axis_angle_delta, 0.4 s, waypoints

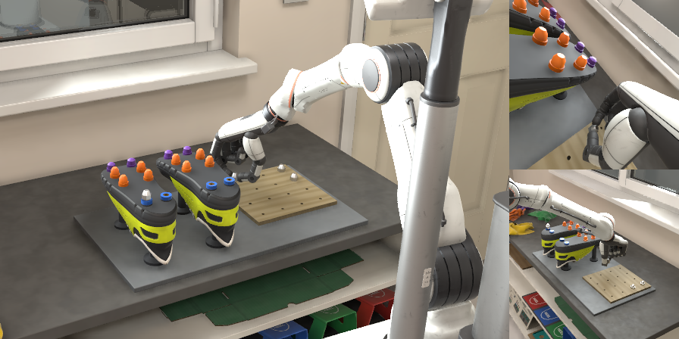R 752 60 66, 3 3 -100, 82 57 4, 3, tips 24 49 154, 26 84 157, 9 62 95, -14 58 85, -31 58 77. Base. Camera -889 861 981, 80 -41 -44, -44 -89 4

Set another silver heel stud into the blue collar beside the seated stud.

position: -3.4 4.6 8.5; rotation: -0.07 0.96 0.28 0.2; gripper: 0.0; thumb: 0.1 0.4 -0.2; index: 0.1 -0.3 -0.2; middle: 0.0 0.1 -0.1; ring: 0.0 0.0 -0.1; little: 0.0 0.0 0.0
base: 0.0 0.0 0.0
